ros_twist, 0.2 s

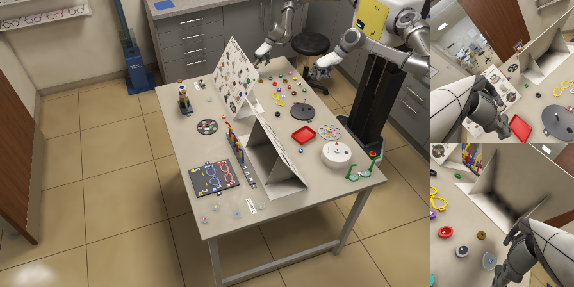R 615 -262 57, 0 -1 -100, 98 18 0, 29, tips 15 20 123, 16 82 124, 7 47 80, -11 43 71. L 569 267 313, 0 0 -100, -99 16 0, 9, tips 17 -33 122, 18 -69 124, 7 -47 80, -11 -43 71. Base. Camera 1389 1326 1298, -17 -65 -74, -94 33 -7

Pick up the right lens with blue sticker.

right_twist: {linear: {x: -0.003, y: 0.004, z: -0.087}, angular: {x: 0.02, y: 0.01, z: 0.00}}
right_gripper: {position: 0.029}
right_thumb: {thumb_x: 0.000, thumb_y: 0.000, thumb_z: 0.000}
right_index: {index_x: 0.000, index_y: 0.000, index_z: 0.000}
right_middle: {middle_x: 0.000, middle_y: 0.000, middle_z: 0.000}
right_ring: {ring_x: 0.000, ring_y: 0.000, ring_z: 0.000}
left_twist: {linear: {x: 0.000, y: 0.000, z: 0.000}, angular: {x: 0.00, y: 0.00, z: 0.00}}
left_gripper: {position: 0.009}
left_thumb: {thumb_x: 0.000, thumb_y: 0.000, thumb_z: 0.000}
left_index: {index_x: 0.000, index_y: 0.000, index_z: 0.000}
left_middle: {middle_x: 0.000, middle_y: 0.000, middle_z: 0.000}
left_ring: {ring_x: 0.000, ring_y: 0.000, ring_z: 0.000}
cmd_vel: {linear: {x: 0.000, y: 0.000}, angular: {z: 0.00}}
